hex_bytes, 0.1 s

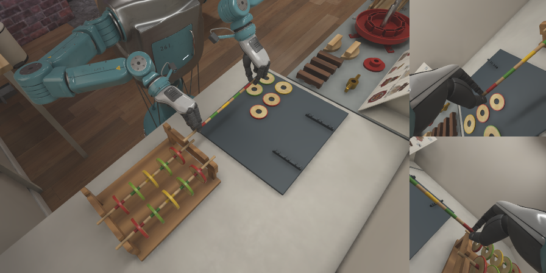R -64 576 418, 30 91 -30, 65 -42 -63, 0, tips 15 36 124, 17 54 125, 6 45 66. L 118 577 600, 0 100 0, -72 0 70, 0, tips 15 -35 125, 16 -54 126, 6 -44 66. Base. Camera 742, -6 83 56, 100 7 0

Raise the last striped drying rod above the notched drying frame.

75C7297D0800800800FFF8008008008008008008008008008A18D4833800800800FFF800800800800800800800800800800800800
